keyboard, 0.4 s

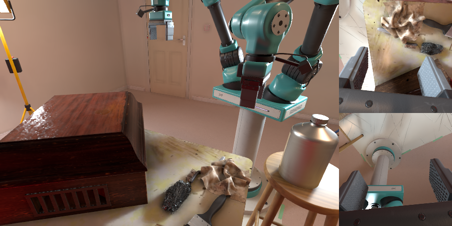R -39 40 900, 0 100 0, -73 0 69, 94. L 230 181 480, 0 100 0, -59 0 -81, 76. Camera 471, 0 43 90, 100 1 0

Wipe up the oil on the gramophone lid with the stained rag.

L> a12 f42 s5 e16 x3
